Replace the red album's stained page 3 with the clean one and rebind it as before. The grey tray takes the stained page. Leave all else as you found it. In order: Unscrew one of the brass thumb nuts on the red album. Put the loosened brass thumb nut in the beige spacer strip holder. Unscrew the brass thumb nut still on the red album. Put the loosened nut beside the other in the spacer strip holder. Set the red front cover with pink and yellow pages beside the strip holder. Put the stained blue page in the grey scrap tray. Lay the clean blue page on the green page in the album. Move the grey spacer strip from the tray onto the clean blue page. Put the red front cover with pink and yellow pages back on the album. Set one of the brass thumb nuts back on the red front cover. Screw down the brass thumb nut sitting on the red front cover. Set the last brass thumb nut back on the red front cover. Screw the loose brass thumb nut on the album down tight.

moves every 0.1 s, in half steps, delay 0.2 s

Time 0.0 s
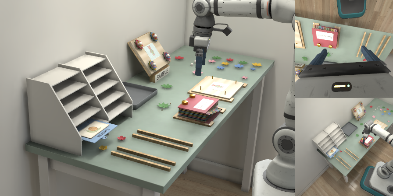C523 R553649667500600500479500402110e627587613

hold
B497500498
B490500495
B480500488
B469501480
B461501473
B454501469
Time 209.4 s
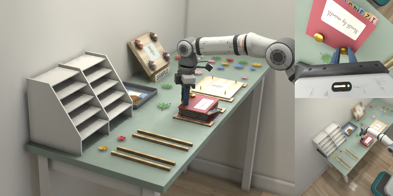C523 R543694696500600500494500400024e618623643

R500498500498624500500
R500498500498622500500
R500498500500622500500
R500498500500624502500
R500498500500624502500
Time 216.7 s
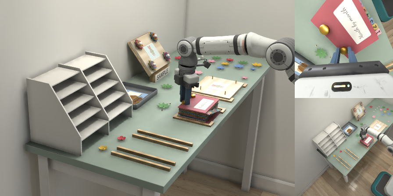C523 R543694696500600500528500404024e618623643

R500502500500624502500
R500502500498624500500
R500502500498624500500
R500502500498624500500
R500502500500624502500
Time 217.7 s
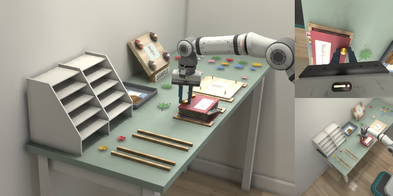C523 R543694695500600500412500548024e618623643

R500502500500624500500
R500502500500624500500
R500502500500622500500
R500500500500614500500
R500500500500574500500
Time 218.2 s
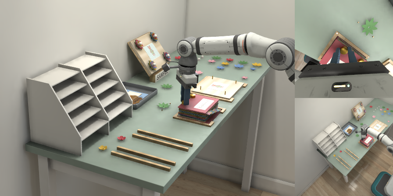C523 R543694695500600500494500600024e618623643

hold
hold
R500500500500500502500
hold
hold
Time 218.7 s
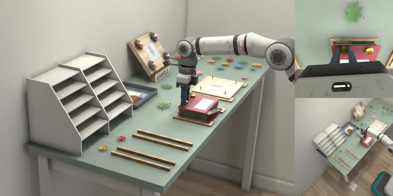C523 R543694696500600500536500593024e618623643

hold
hold
R500502500
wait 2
R500502500500500500510
R500502500500500500507
R500502500
hold
R500500500500492500500
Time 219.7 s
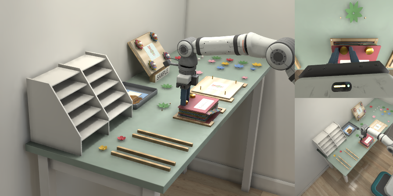C523 R543694696500600501536500593031e618623643

R500500500500454500500
R500498500500412500500
R502498500500392500500
R502500500500388500500
R500500500500386500500
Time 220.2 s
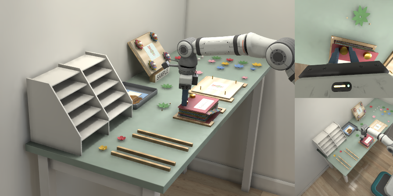C523 R543694696500600500495500600031e618623643

R500500500500386500500
R500500500502386500500
R500500500502386500500
R500498498500386500500
R500498498500386500500
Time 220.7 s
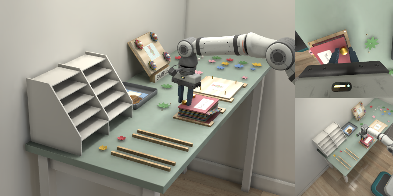C523 R543694696500600501412499547031e618623643

R500500500500388500500
R500500500502388500500
R502500500502386500500
R502498500500386500500
R500498500500386498500
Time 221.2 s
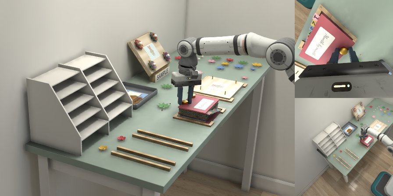C523 R543694695499600500420500439031e619623643

R500500500500386498500
R500500500502386500500
R500500500500386502500
R500500500500386500500
R500500500502394500469
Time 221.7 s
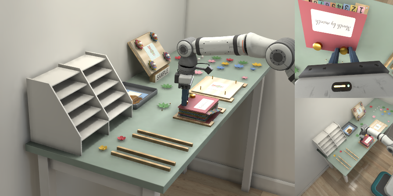C523 R543694695500600500512500401031e618623643

R500498500502432500500
hold
R500498500
R500498500500508500500
R500498500500546500500
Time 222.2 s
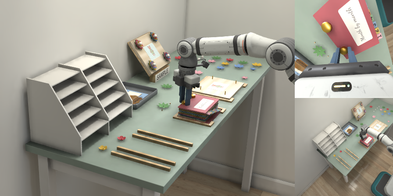C523 R543694695500600500559500419023e618623643

R500498500500588500500
R500498500498610500500
R500498500498614500500
R500498500500614500500
R500498500500612500500
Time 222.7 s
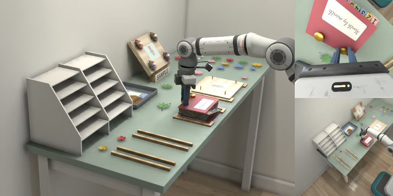C523 R543694696500600500499500400023e618623643

R500498500498612502500
R500498500498614502500
R500498500500614500500
R500498500500614500500
R500498500500614502500
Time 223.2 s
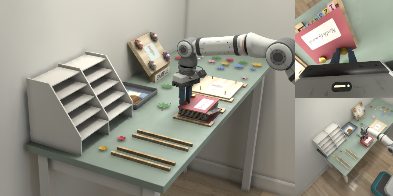C523 R543694696500600500409501458023e618624643

R500498500500614502500
R500498500498614502500
R500498500500614502500
R500498500500614500500
R500498500500614500500
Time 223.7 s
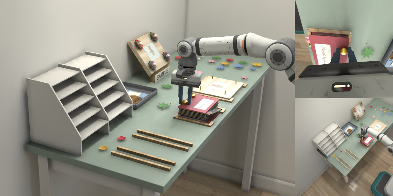C523 R543694696500600500412500548023e618623643

R500498500500614502500
R500498500500616502500
R500498500500618500500
R500500500500608500500
R500500500500570500500
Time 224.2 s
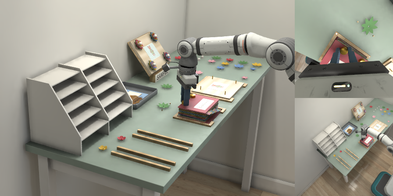C523 R543694695499600500496500600024e618623643

hold
hold
hold
R502500500500502500510
R502500500500502500509
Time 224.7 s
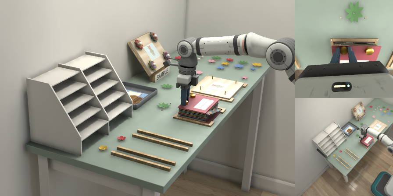C523 R543694696500600500536500593024e618623643

hold
hold
R500492500
R500480500
R504460500
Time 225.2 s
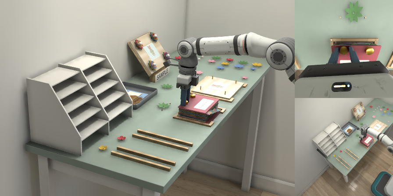C523 R543694696500600500537500593033e619623643

R514438502500500500503
R528426504500500500506
R540424505500502500500
R538436503
R528456504
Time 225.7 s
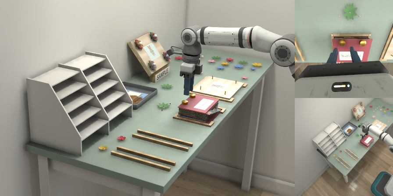C523 R550677696499600501537500593039e623618641

R514478502
hold
hold
R500500500
hold
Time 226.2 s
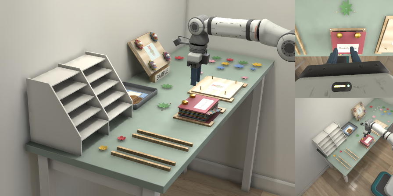C523 R552673697500600500537500593039e626615641

hold
hold
hold
hold
hold
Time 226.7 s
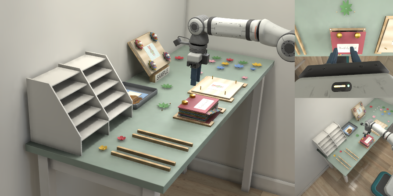C523 R552673697500600500537500593039e626615641

hold
hold
hold
hold
hold
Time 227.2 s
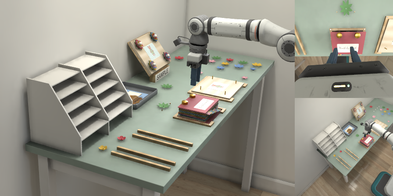C523 R552673697500600500537500593039e626615641

done
